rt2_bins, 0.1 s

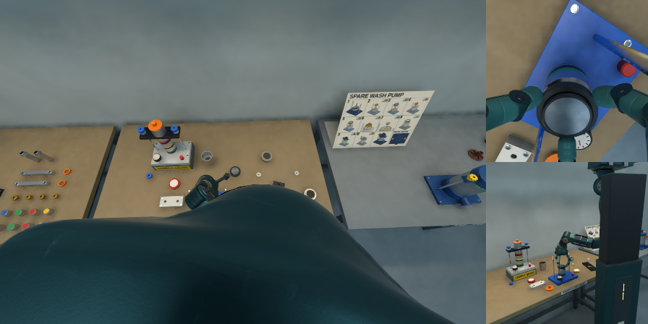R 264 217 102, 0 0 -100, -94 -33 0, 53, tips 0 -34 152, 30 17 152, -31 18 152. Base. Camera 90 18 892, 43 13 -89, 29 -96 0

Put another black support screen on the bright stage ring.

0 128 129 125 128 128 128 188 128 128 128 128 128 128 128 128 128 128 128 128
